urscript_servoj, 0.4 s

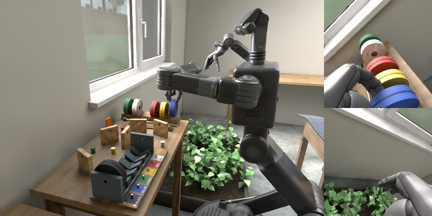R joints 116 97 -73 123 -99 100 -136, 331 -471 304, 0 0 -100, 91 -42 -1, 96, tips 15 -12 123, 21 106 124, 4 106 125, -13 107 122, -28 104 102. L joints 97 -1 -90 96 55 -102 102, 452 -99 155, 3 4 -100, -99 -16 -3, 25, tips 15 -26 124, 23 -67 125, 6 -67 125, -10 -41 57, -22 -41 52. Torso joints 253. Base. Camera -42 1041 534, 42 -84 -33, -89 -45 1
servoj([2.0281, 1.6976, -1.2708, 2.1415, -1.7337, 1.7392, -2.3661]) # right
rq_move(0) # right
set_thumb([0.015, -0.012, 0.123]) # right
set_index([0.021, 0.106, 0.124]) # right
set_middle([0.004, 0.106, 0.125]) # right
set_ring([-0.013, 0.107, 0.122]) # right
set_little([-0.028, 0.104, 0.102]) # right
servoj([1.6944, -0.0197, -1.5643, 1.6744, 0.9681, -1.7762, 1.7789]) # left
rq_move(187) # left
set_thumb([0.015, -0.026, 0.124]) # left
set_index([0.023, -0.067, 0.125]) # left
set_middle([0.006, -0.067, 0.125]) # left
set_ring([-0.010, -0.041, 0.057]) # left
set_little([-0.022, -0.041, 0.052]) # left
set_torso([0.253])
set_base([0.000, 0.000, 0.0000])

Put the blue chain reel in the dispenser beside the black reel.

servoj([2.0291, 1.6954, -1.2688, 2.1423, -1.7330, 1.7422, -2.3642]) # right
servoj([1.8374, 0.2492, -1.5215, 1.9257, 1.1002, -1.6871, 1.6209]) # left
rq_move(226) # left
set_thumb([0.015, -0.039, 0.121]) # left
set_index([0.022, -0.060, 0.124]) # left
set_middle([0.006, -0.060, 0.123]) # left
set_ring([-0.010, -0.043, 0.056]) # left
set_little([-0.022, -0.042, 0.051]) # left
set_base([0.000, 0.000, -0.0002])
